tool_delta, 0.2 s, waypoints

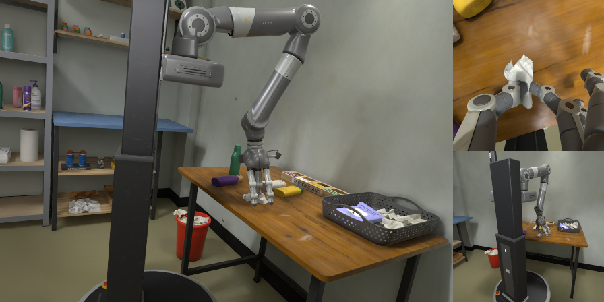R 167 366 1140, 17 98 2, 15 0 -99, 0, tips 0 -13 175, 30 95 176, 0 9 178, -30 95 176. Base. Camera 1162, 3 19 98, 99 -13 0

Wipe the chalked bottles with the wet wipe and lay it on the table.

R500502507500500500500t500518492i500501500m500471484r500501500 B500500500
